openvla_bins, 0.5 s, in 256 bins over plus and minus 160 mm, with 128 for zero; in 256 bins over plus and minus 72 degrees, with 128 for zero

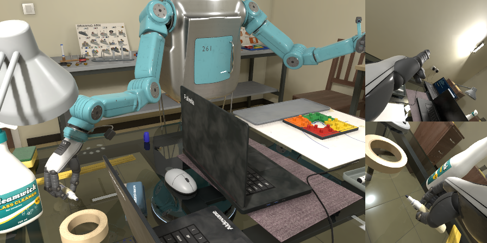R -304 183 778, 1 93 37, -61 30 -73, 13, tips 16 32 124, 24 61 125, 7 60 125. L 577 -263 1011, -92 16 -35, -39 -35 85, 0, tips 64 -95 80, 22 -68 99, 5 -70 104. Base. Camera 469, -1 -93 -37

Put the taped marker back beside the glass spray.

128 128 128 128 128 128 42 128 116 132 129 134 130 128 135 130 128 128 128 128 128 128 0 128 128 128 128 128 128 128 128 128 128 128 128
